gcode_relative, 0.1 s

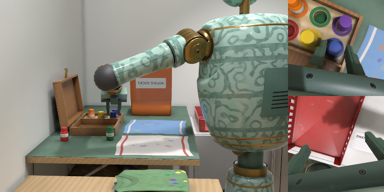R 402 -275 155, 25 0 -97, -1 -100 0, 110. L 491 363 62, 50 -17 -85, -34 -94 -2, 36. Base. Camera -1120 1011 399, 88 -44 -15, -45 -90 0

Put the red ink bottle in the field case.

T2 G91 G1 X0.0 Y-0.4 Z1.3
